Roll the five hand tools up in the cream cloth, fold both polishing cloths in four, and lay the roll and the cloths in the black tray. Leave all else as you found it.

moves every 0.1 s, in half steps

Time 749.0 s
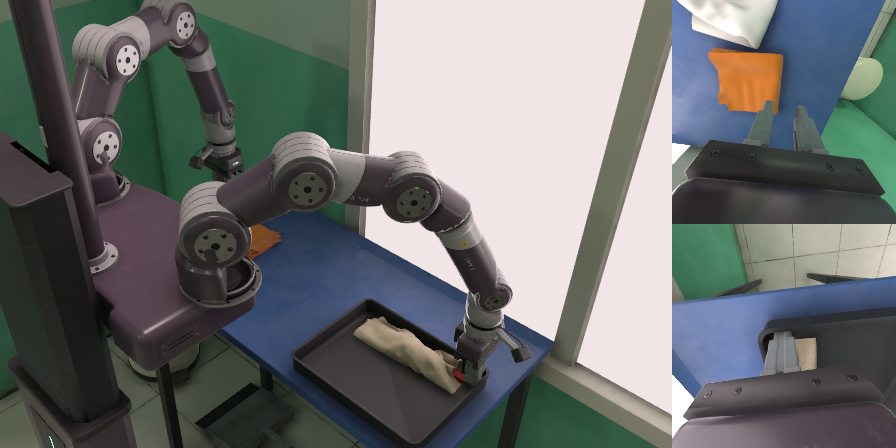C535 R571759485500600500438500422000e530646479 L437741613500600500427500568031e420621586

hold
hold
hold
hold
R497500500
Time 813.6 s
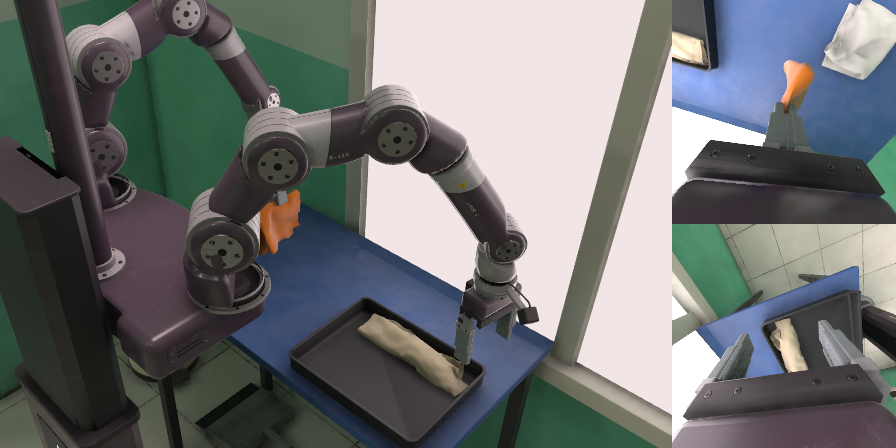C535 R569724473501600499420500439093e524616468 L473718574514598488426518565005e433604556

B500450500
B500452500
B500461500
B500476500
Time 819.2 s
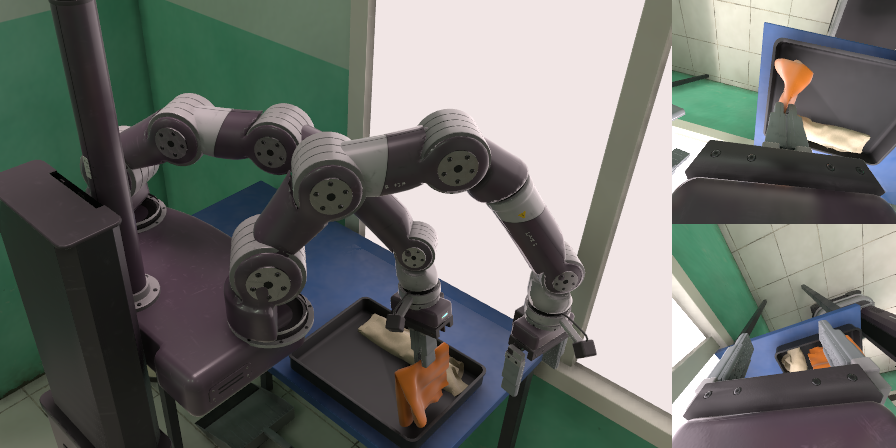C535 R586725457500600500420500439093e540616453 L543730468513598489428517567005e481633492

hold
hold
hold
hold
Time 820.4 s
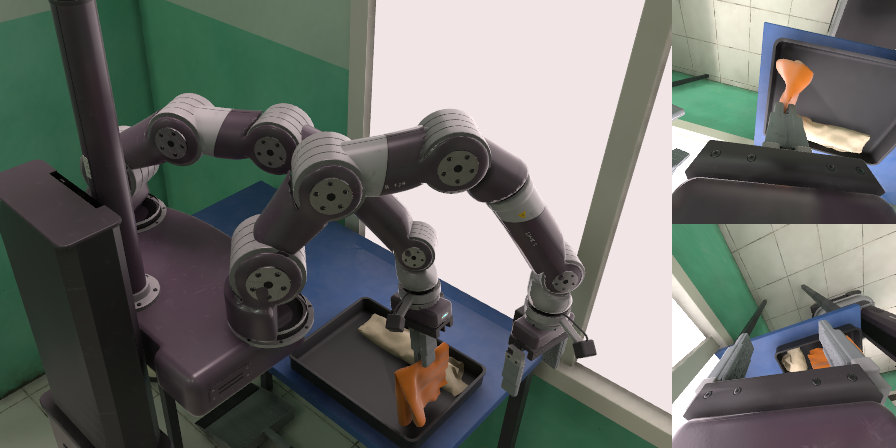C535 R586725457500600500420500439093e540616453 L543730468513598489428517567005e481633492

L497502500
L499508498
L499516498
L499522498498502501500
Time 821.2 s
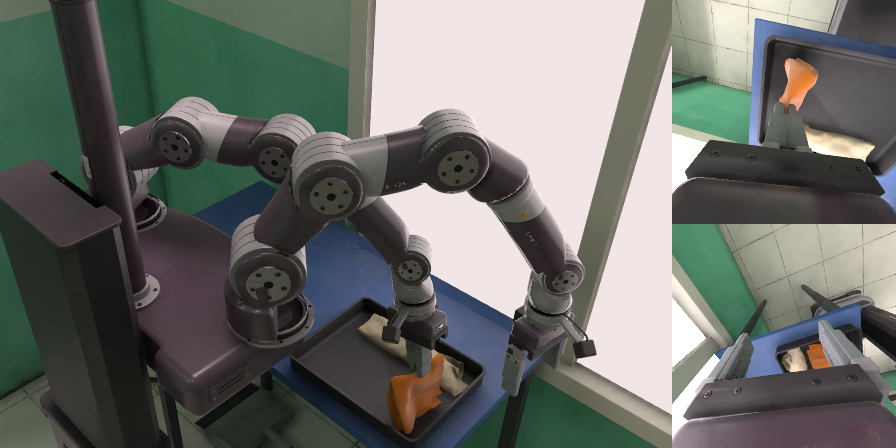C535 R586725457500600500420500439093e539616453 L542739470513598487428518567005e482638492

L484522512496500495500
L484520512496500495500
L483520514496500495500
L483520514496500495500
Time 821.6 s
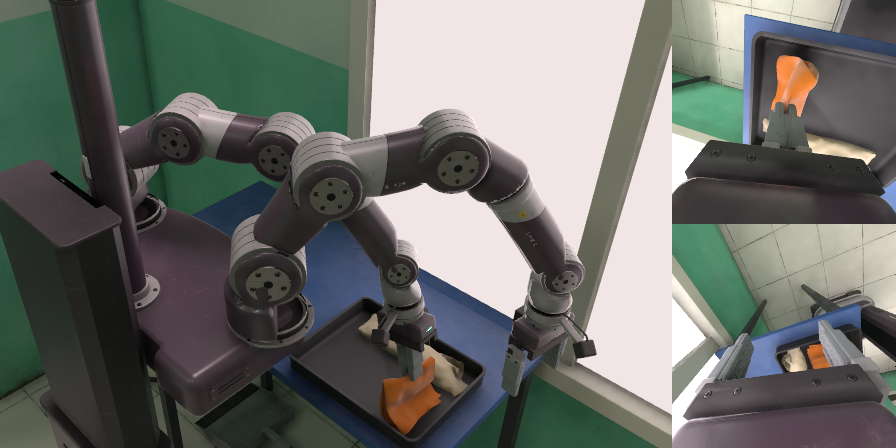C535 R586725457500600500420500439093e540616453 L539744472516597484429523566005e482638494

L483520514496500495500
L481520515496500495500
L483518514496500495500
L483518514496500495500
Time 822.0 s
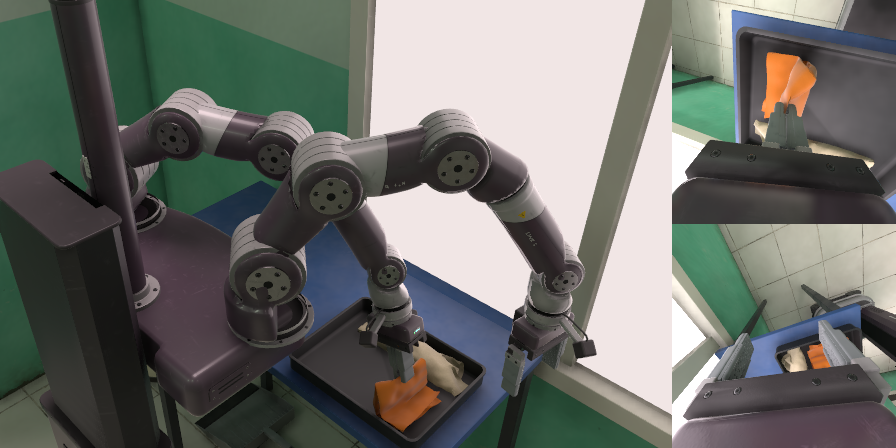C535 R586725457500600500420500439093e540616453 L536748475519597482429526566005e481639496

L483518514496500495500
L484516512496500495500
L486512508496500495490
L491506507
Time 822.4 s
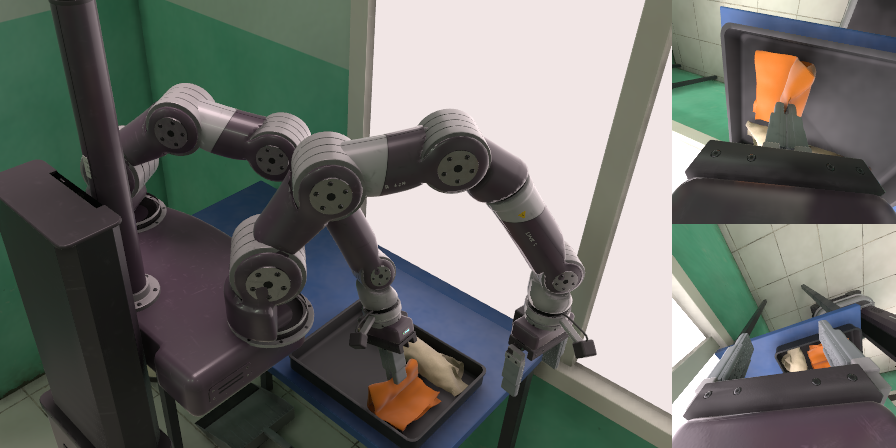C535 R586725457500600500420500439093e540616453 L533752478523595479430531565004e480641498

hold
hold
hold
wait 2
L494500502499500498500
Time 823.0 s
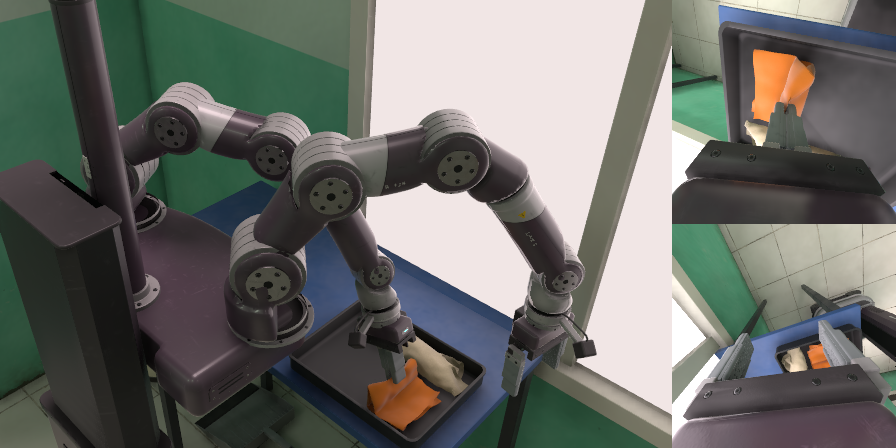C535 R586725457500600500420500439093e540616453 L533752478522595479430531565004e480641499

L492504503498500497500
L489506506496502495500
L486508508496502495500
L486510511493500495500
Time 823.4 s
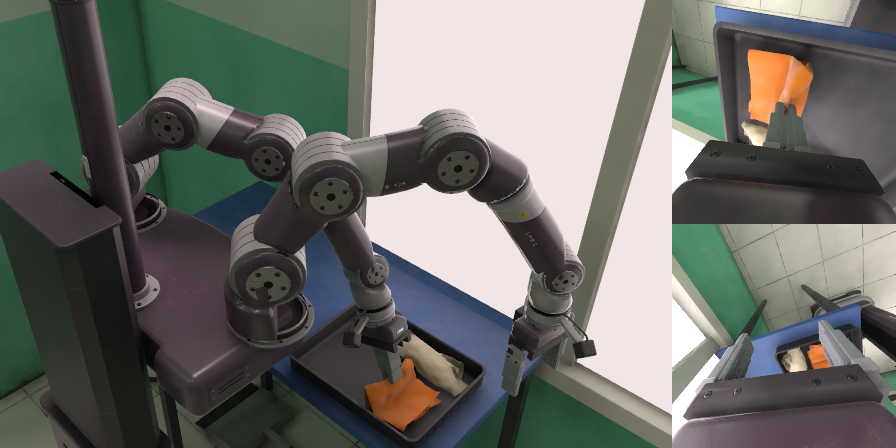C535 R586725457500600500420500439093e540616453 L531754479525594477432534565004e478642501

L486512511493500495500
L486512511494500492500
L485512510494500492500
L485512510494500492500
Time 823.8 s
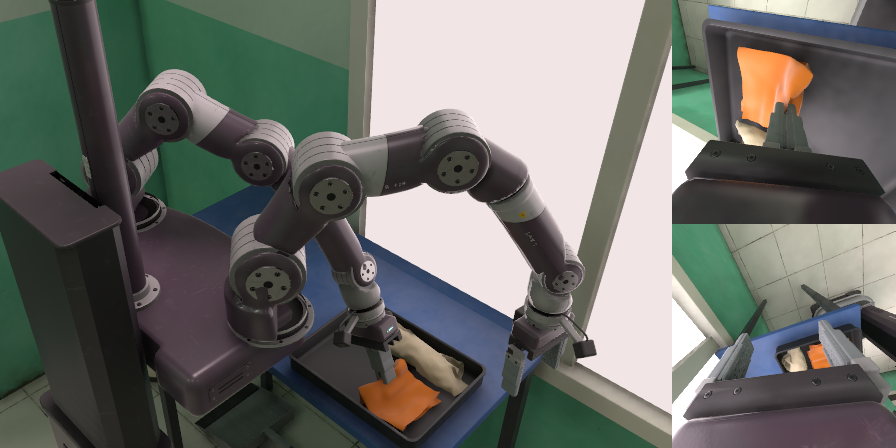C535 R586725457500600500420500439093e540616453 L529757482529592472433540563004e472647504

L487512510494500492500
L489514509491500492500
L489512506491500492500
L491508505494500492500
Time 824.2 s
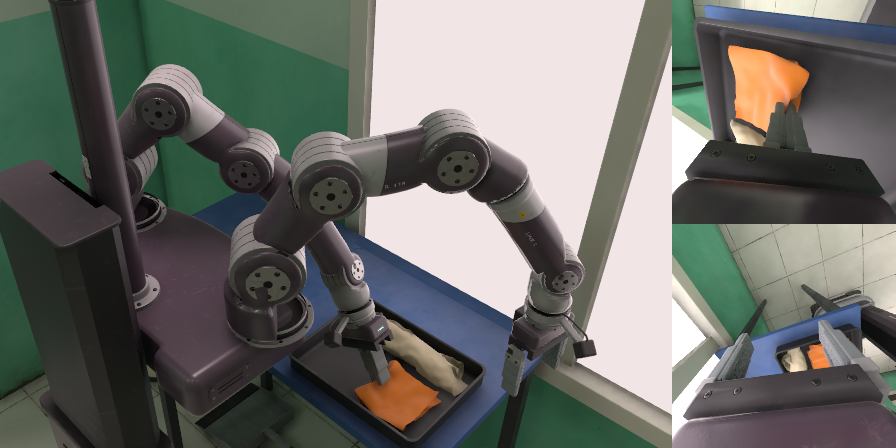C535 R586725457500600500420500439093e540616453 L527760483533589468435547560004e466653507

L494504502495500494500
hold
hold
hold
hold
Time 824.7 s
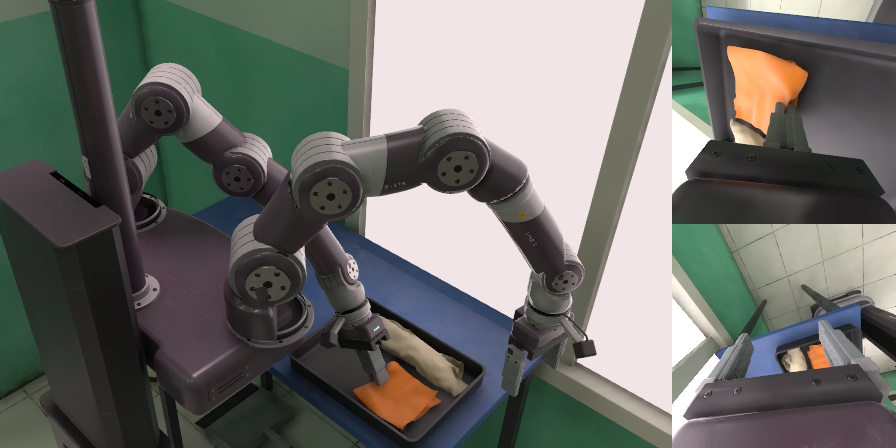C535 R586725457500600500420500439093e540616453 L526761484536586465437550559004e463655508

hold
L497498502502500499500
hold
L495498504
L492498506
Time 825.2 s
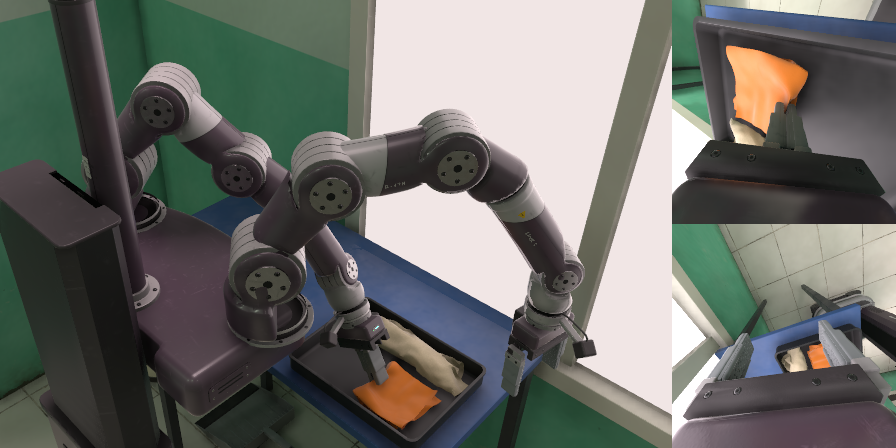C535 R586725457500600500420500439093e540616453 L526760484537587466437550559004e463655508

L491498507
L489500506
L491500505
hold
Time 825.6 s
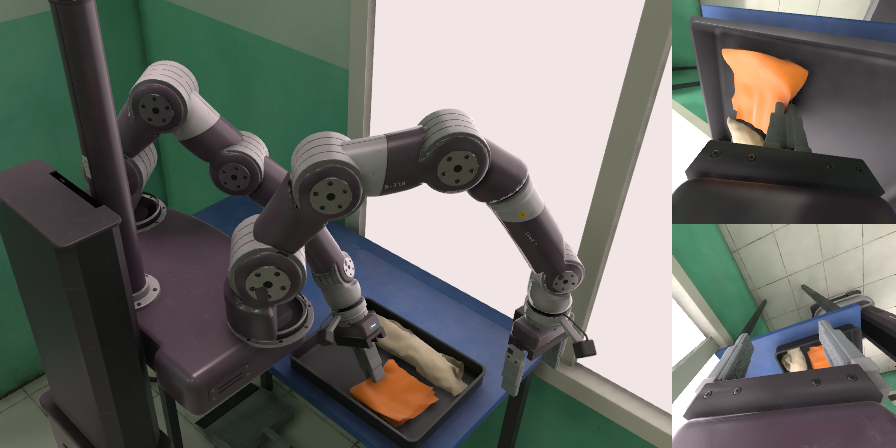C535 R586725457500600500420500439093e540616453 L524761486537586466437550559004e462655509

L497498502
hold
hold
hold
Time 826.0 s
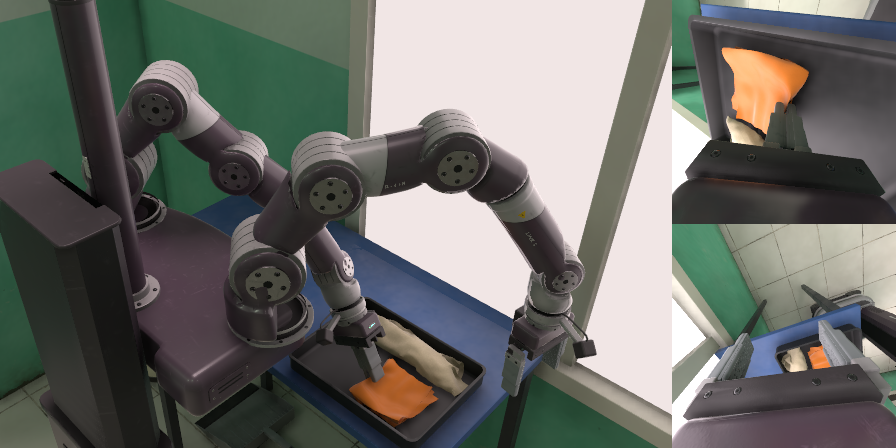C535 R586725457500600500420500439093e540616453 L524761486537587466437550559004e462655509

L500498497500500500510
L502494496500500500517
L497488500
Re502504499 L491482505e501480502
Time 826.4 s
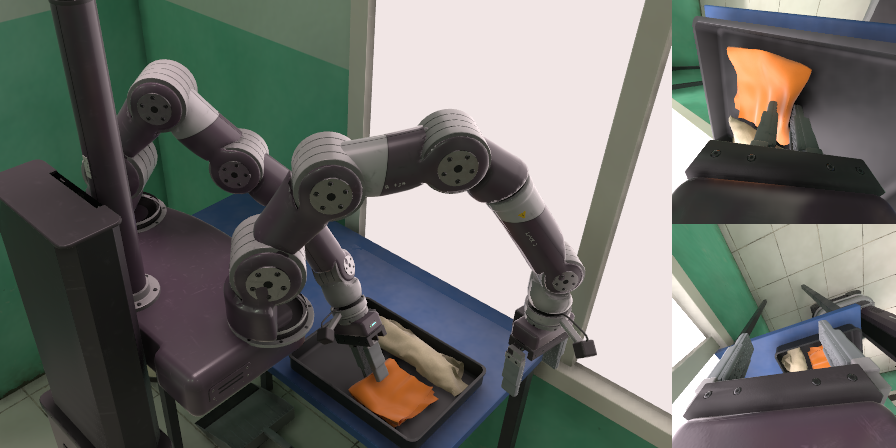C535 R586725457500600500420500439093e540616453 L524759486536587466437550559021e462654509

Re500504500 L486482508e500476503
Re500504500 L484480512e497476505
Re500504500 L483480514e492476506
L483480514500500500504
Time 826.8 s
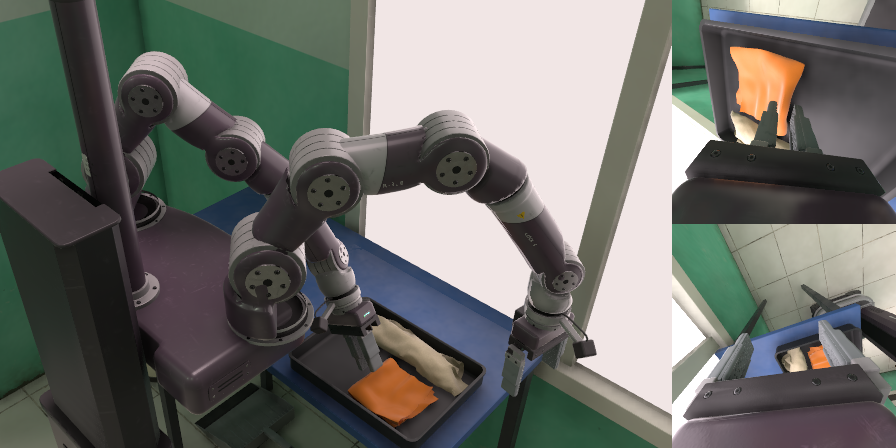C535 R586725457500600500420500439093e539616453 L521755488537586466437550559021e461648510

L484480512
L484478512
L483478511
L485482510
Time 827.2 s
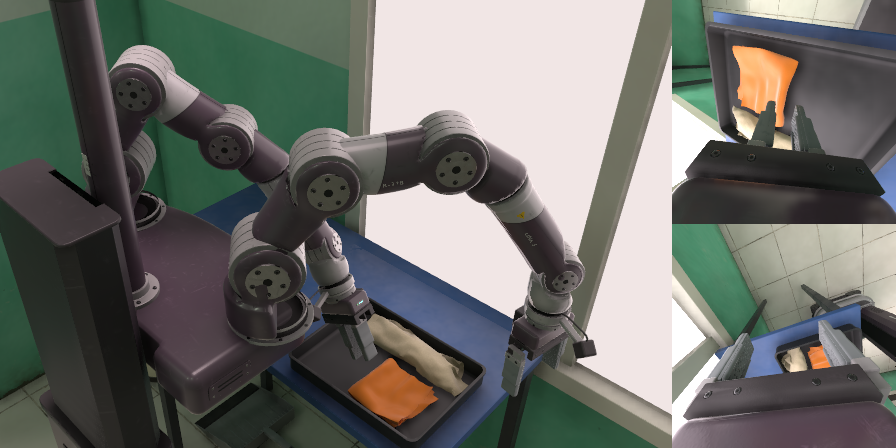C535 R586725457500600500420500439093e539616453 L518750491537586466437550559025e458644512

L489486509
L492490506
hold
hold
hold
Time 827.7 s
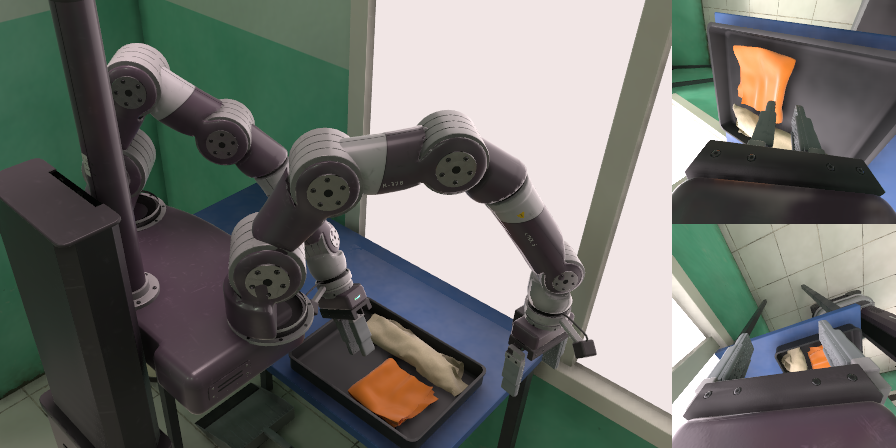C535 R586725457500600500420500439093e539616453 L517749492537587466437550559025e457642513

L487494510504500502500
L476490524505502503503
L459482542509504508500
L443478557513504510500
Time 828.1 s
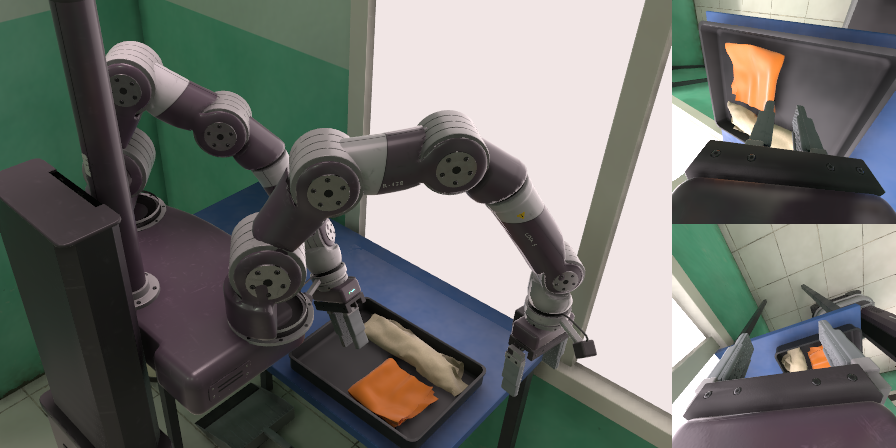C535 R586725457500600500420500439093e539616453 L513747497533589469436546562028e455637514

L435476566515506513500
L432476569515506513500
L430480570514506512500
L429486571513506510503
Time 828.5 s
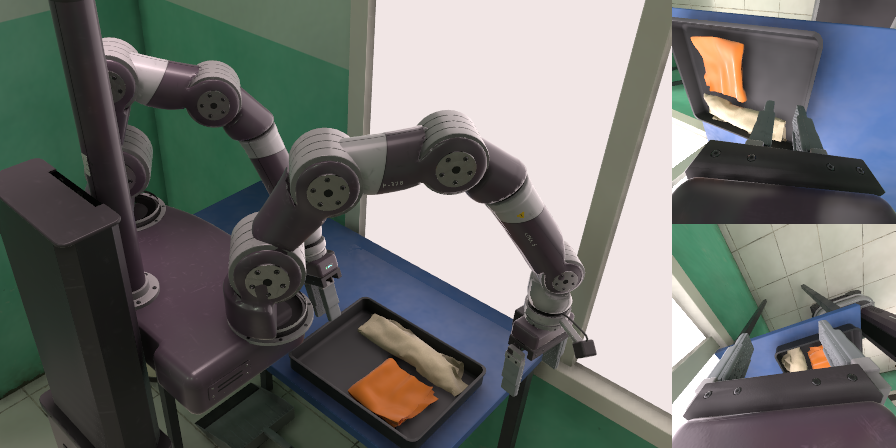C535 R586725457500600500420500439093e539616453 L501742510526594476436535568028e451627520

L427494569510506510500
L426500568508506507500
L425502569507504505500
L425504569507504505500
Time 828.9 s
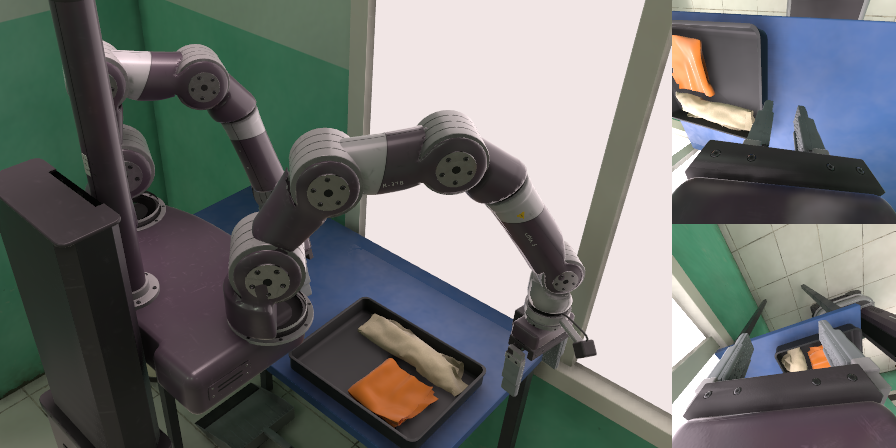C535 R586725457500600500420500439093e539616453 L486741525521596481437528573031e444623527

L426504568507506505500
L426504568507506505500
L425504569508504507500
L425504569508504507503
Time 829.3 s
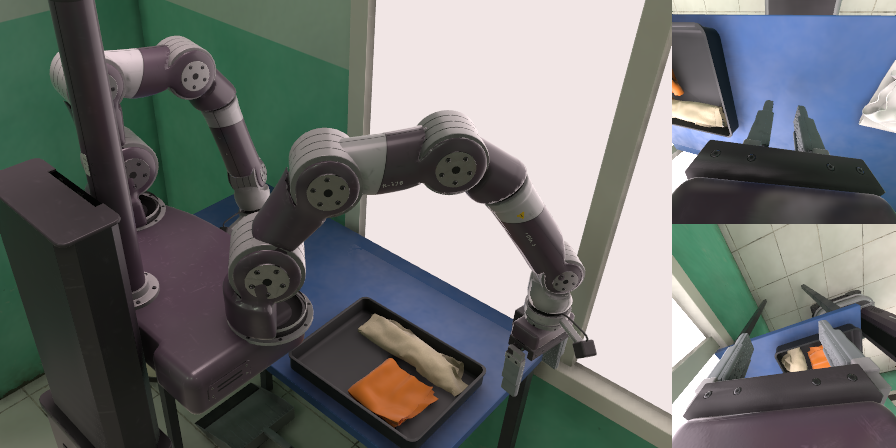C535 R586725457500600500420500439093e539616453 L469742542517597484440523576031e437622534

L426502568507506505500
L426504568507506505500
L426504568508504507500
L426506568508504507500
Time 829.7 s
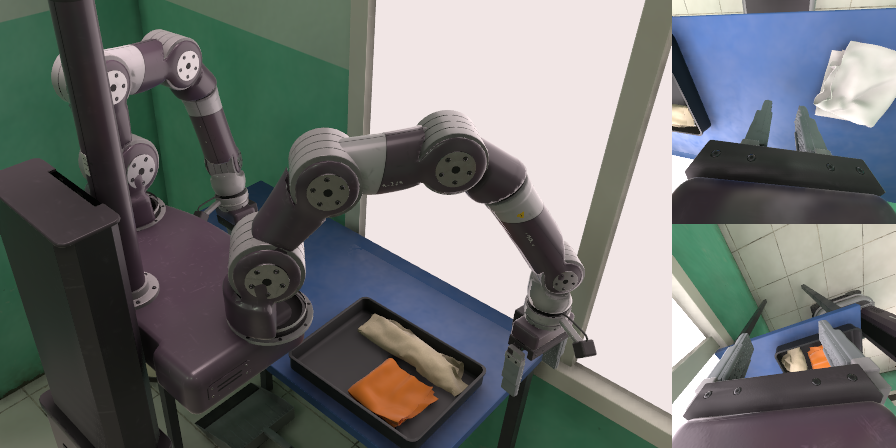C535 R586725457500600500420500439093e539616453 L453743557515598487442519579034e430622542

L425510566505506506500
L425514566505506506500
L425520564502506506500
L427526562502504506500
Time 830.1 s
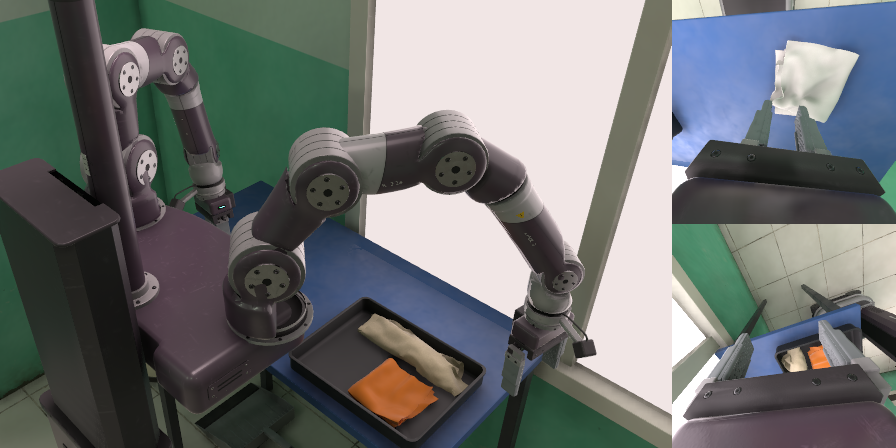C535 R586725457500600500420500439093e539616453 L438746571511599488445516582034e422625551

L428528561502504506500
L433526555502504506500
L450518539501504504500
L467510526
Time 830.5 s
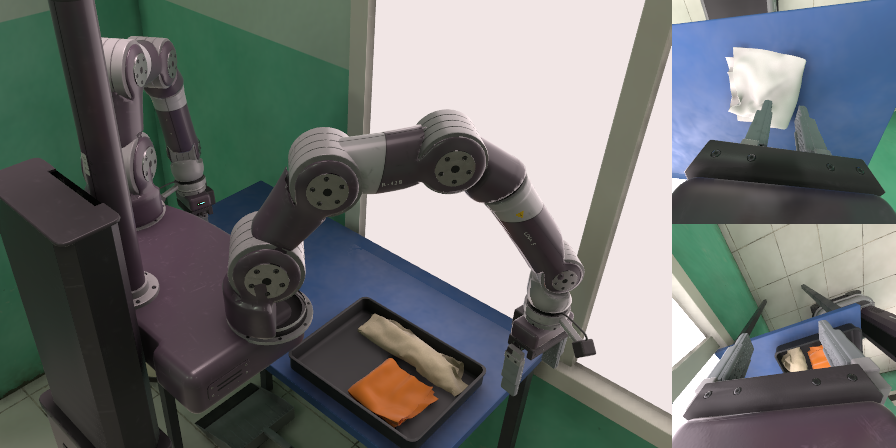C535 R586725457500600500420500439093e539616453 L425751583509599488447515584034e416632560

L484504512
hold
L497500500
L497500500501500502500
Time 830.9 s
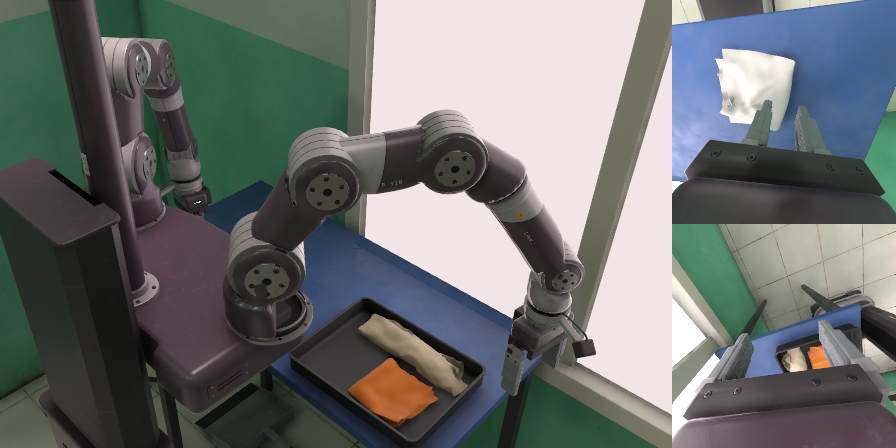C535 R586725457500600500420500439093e539616453 L423752584508599488447514584034e415632561

hold
hold
hold
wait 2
L500498497
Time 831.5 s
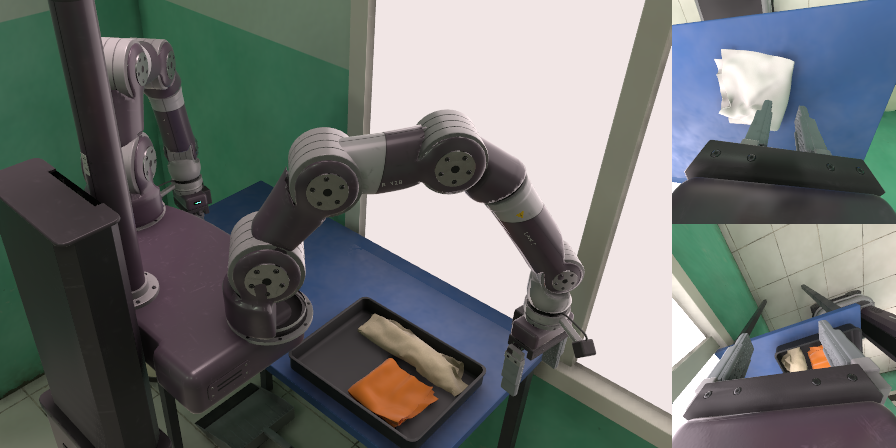C535 R586725457500600500420500439093e539616453 L423752584507599489447514584034e415632561

hold
hold
hold
L499504498
L499510498500500500503
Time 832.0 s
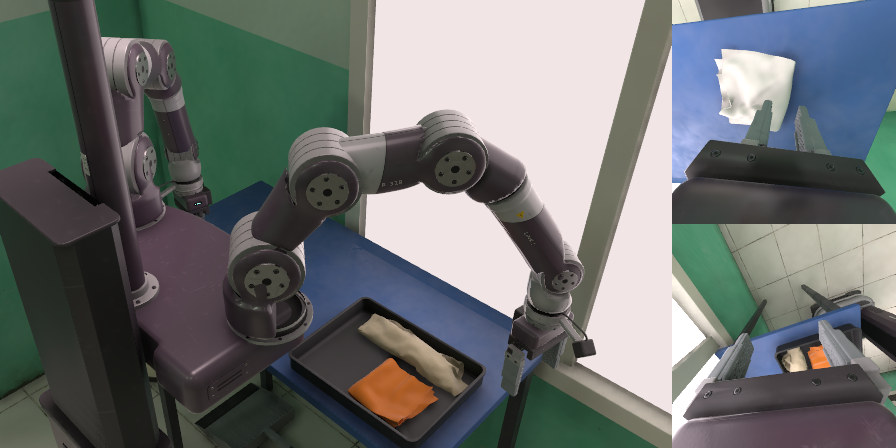C535 R586725457500600500420500439093e539616453 L424752584507599489447514584034e415633561

L499516498
L500522497
L499526496
L499528496
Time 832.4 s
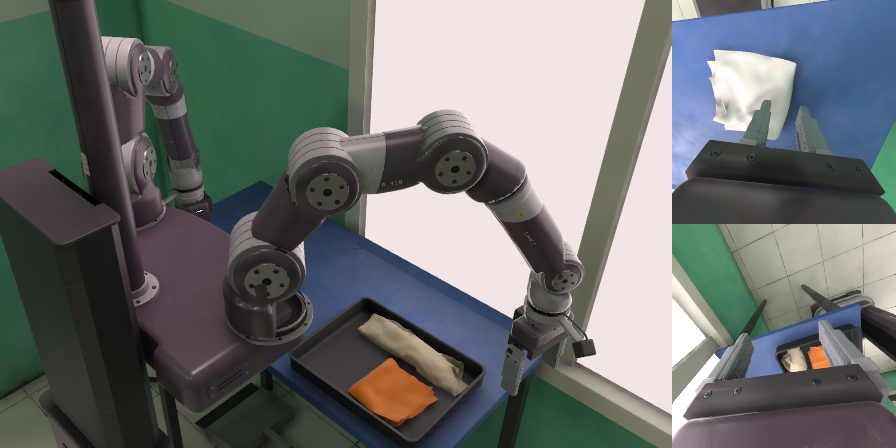C535 R586725457500600500420500439093e539616453 L424758583507599488447514584037e416637562

L499528498
L499526498
L499518498
L499510498
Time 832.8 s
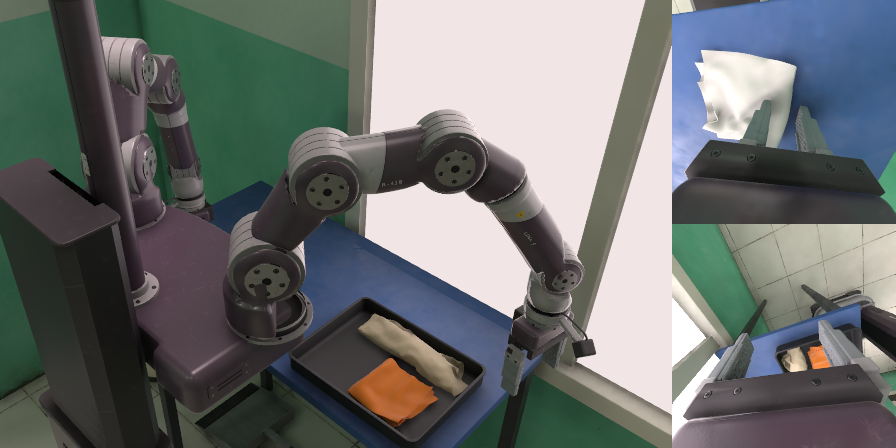C535 R586725457500600500420500439093e539616453 L424763583507599488447514584037e416641564

L499504498
hold
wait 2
L499500498
L499502498
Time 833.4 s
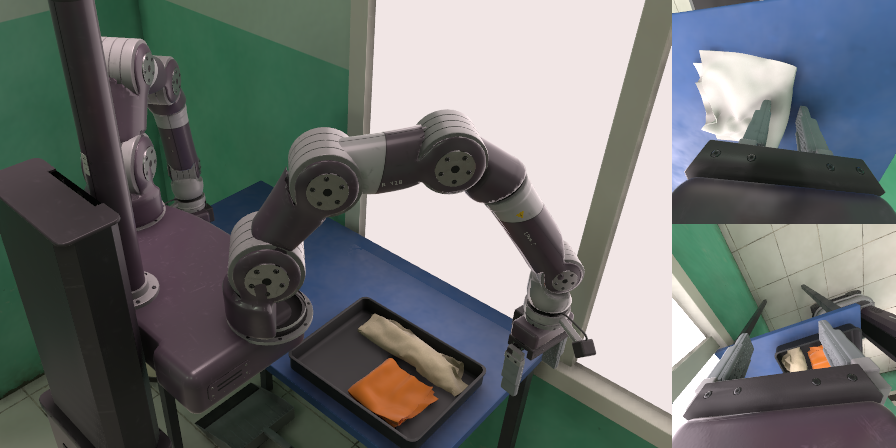C535 R586725457500600500420500439093e539616453 L424764583507599488447514584037e416642564

hold
hold
hold
L499500498500502500494
L500500497
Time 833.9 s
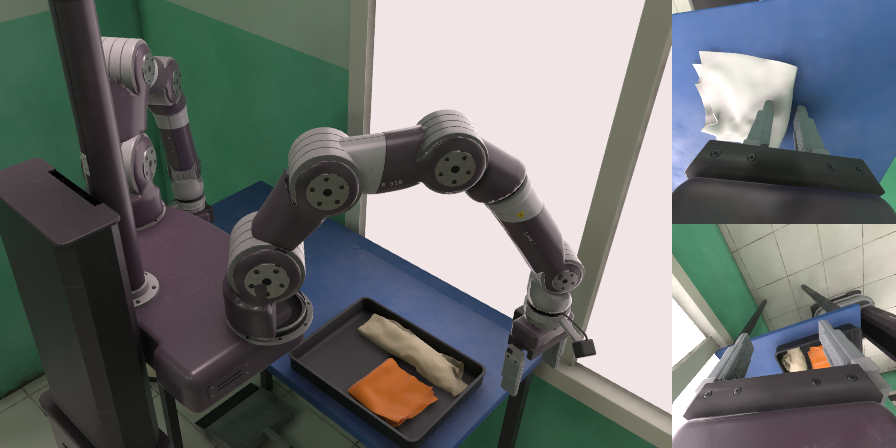C535 R586725457500600500420500439093e539616453 L424764583507599488448514584031e416642564

L502500493499500498494
L502498493
L502498493500500500490
L502500493500500500490
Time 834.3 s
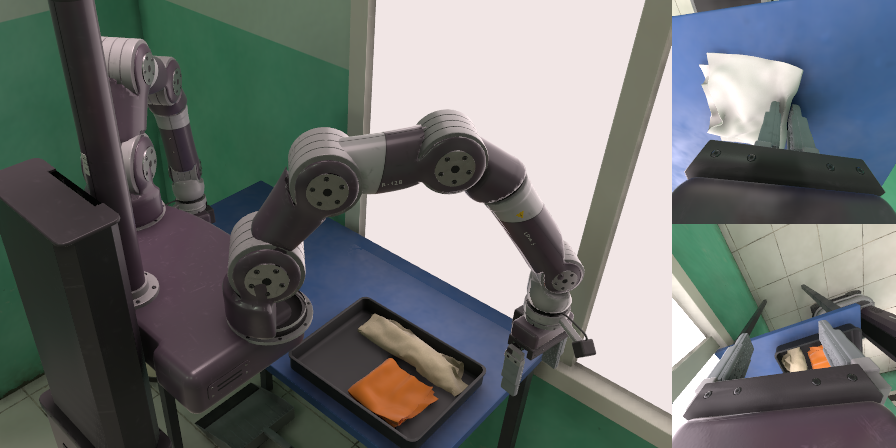C535 R586725457500600500420500439093e539616453 L425764582507599488448514584015e417642564

L503500495500500500495
L503500495
L502500493500500500494
L502502493
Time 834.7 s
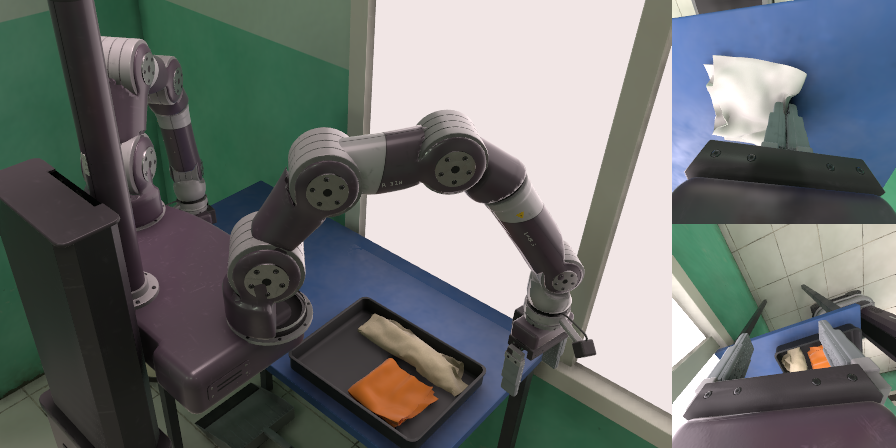C535 R586725457500600500420500439093e539616453 L425763581507599488448514584006e417641563

L502504493
L502502493
L501500494
L499500496502500499490
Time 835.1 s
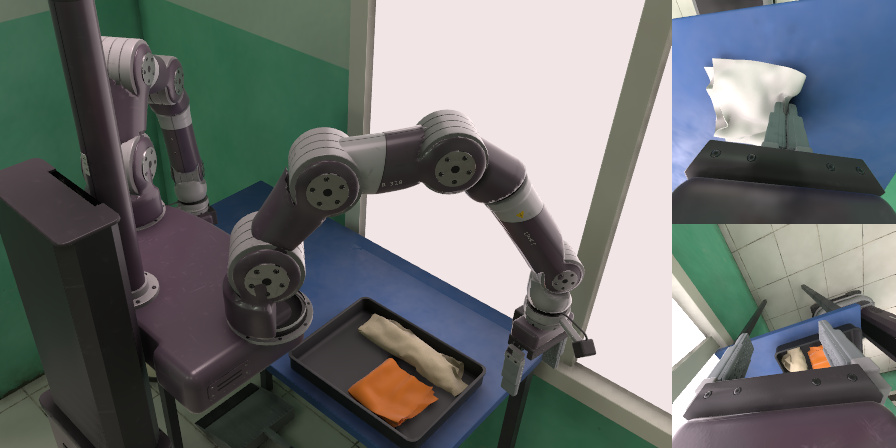C535 R586725457500600500420500439093e539616453 L426763580507599488448514584004e418641563

hold
L499502498
hold
hold
L499498498
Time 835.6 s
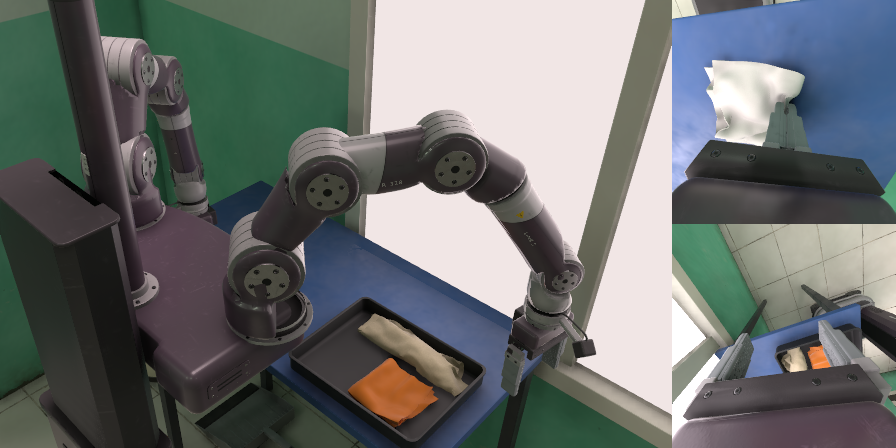C535 R586725457500600500420500439093e539616453 L426763580507599489448514584004e418641563

L499492496
L501480494
L502472493497500500500
L504468492
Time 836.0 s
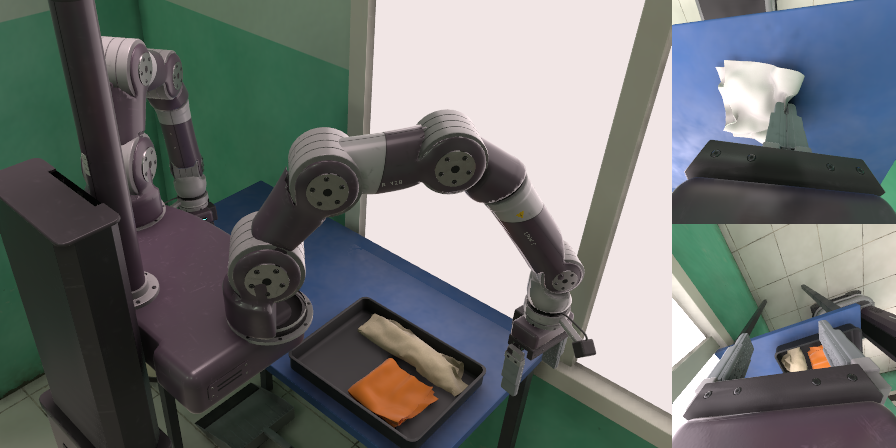C535 R586725457500600500420500439093e539616453 L427759579508599488448514584004e418638561

L505466491
L507466492
L507466489
L509466488
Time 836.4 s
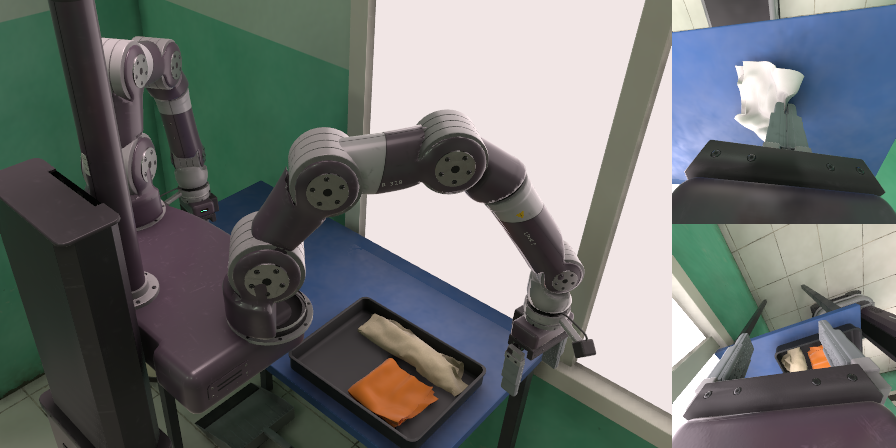C535 R586725457500600500420500439093e539616453 L428752577507599488448514584004e419631558

L509468488
L509470488
L507472489
L507478492
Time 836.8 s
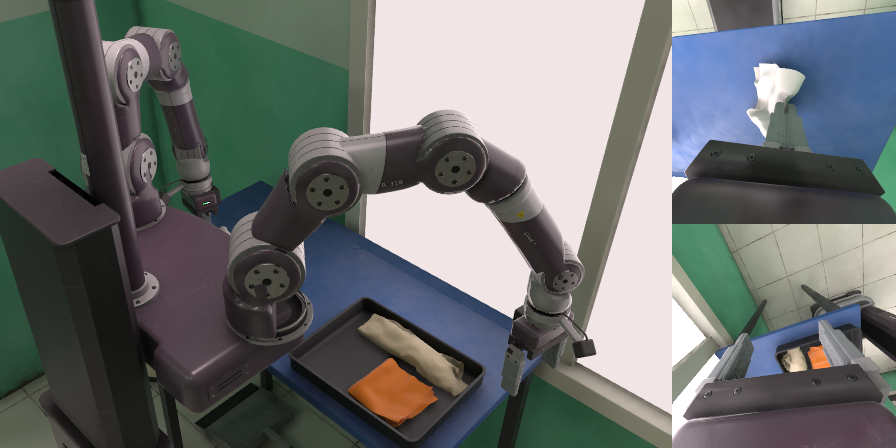C535 R586725457500600500420500439093e539616453 L430746575507599488448514584004e419625554

L503486495
L500492497500500500500
hold
hold
hold
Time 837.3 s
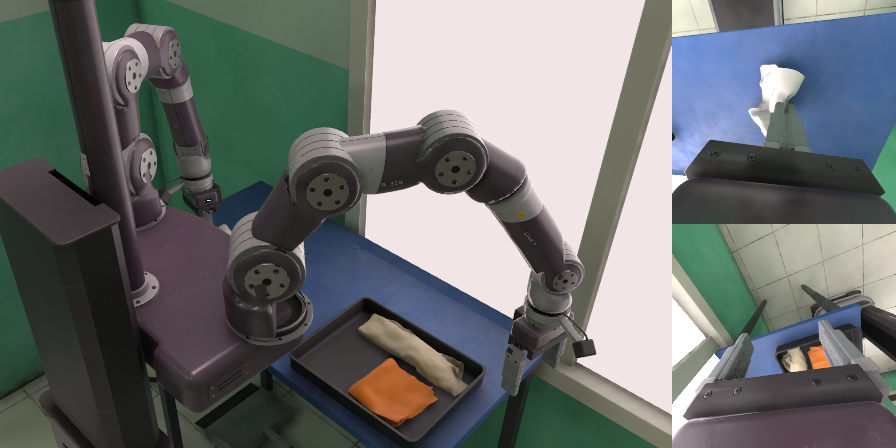C535 R586725457500600500420500439093e539616453 L431744574507599488448514584004e420623553

L502492496
L508482494
L517466489
L523454484
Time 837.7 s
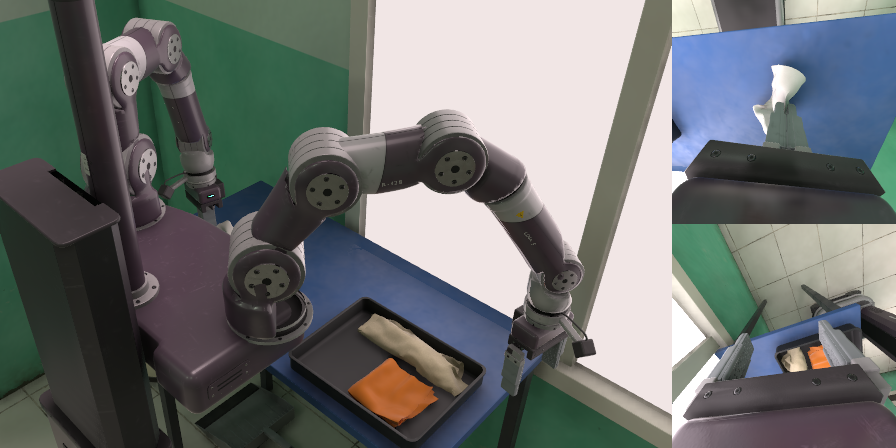C535 R586725457500600500420500439093e539616453 L434739572507599488447514584004e421620551

L531450481
L536452477499500498500
L542456475499498498500
L546462471
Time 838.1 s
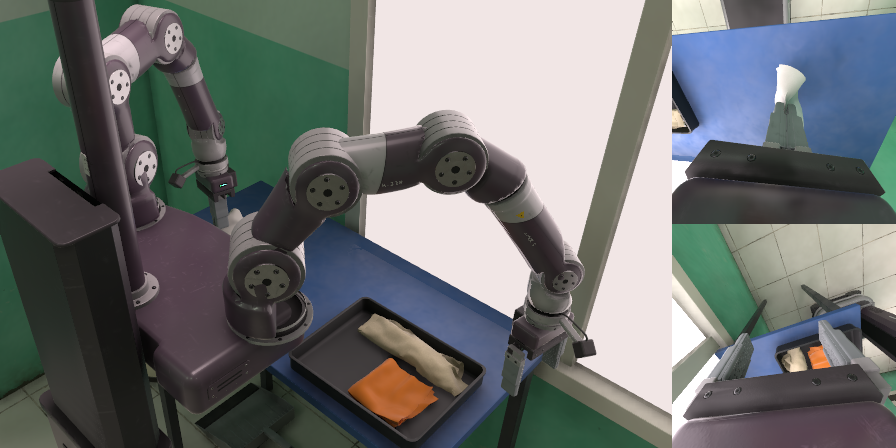C535 R586725457500600500420500439093e539616453 L442729567507599489446513583004e423612544

L549468469499498498500
L551474468499496498500
L554476468
L553476467498496497500
